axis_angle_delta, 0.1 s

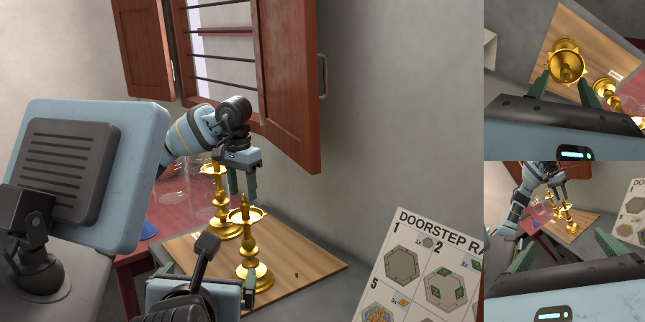R 405 -57 361, 20 94 -28, 96 -24 -11, 110. L 504 393 282, 1 1 -100, -62 79 0, 55. Base. Camera 420 -587 718, 9 94 -34, 99 -12 -9

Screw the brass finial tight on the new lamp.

right position: 0.0 0.0 0.0
left position: 0.2 -2.4 0.9; rotation: 0.36 -0.93 0.00 4.2
base: 0.0 0.0 0.0
